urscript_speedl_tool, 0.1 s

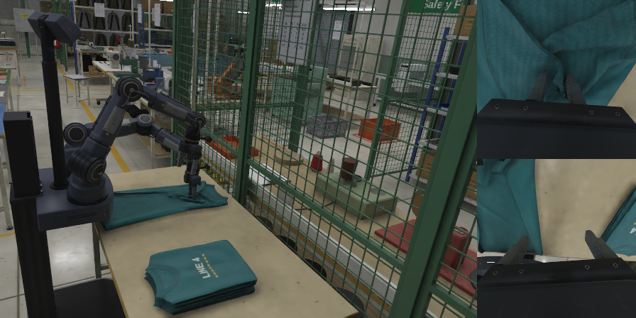R -186 631 1512, -16 98 -13, 66 0 -75, 99. L -177 873 1738, 0 100 0, 50 0 -87, 33. Base. Camera 904, 3 35 94, 100 -8 0

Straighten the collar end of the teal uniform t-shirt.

speedl(in_tool([0.000, 0.006, 0.001, 0.00, 0.00, 0.00]), a=5) # right
rq_move(24) # right
speedl(in_tool([0.005, 0.067, -0.065, 0.00, 0.00, 0.00]), a=5) # left
rq_move(147) # left
set_base([0.000, 0.000, 0.00])
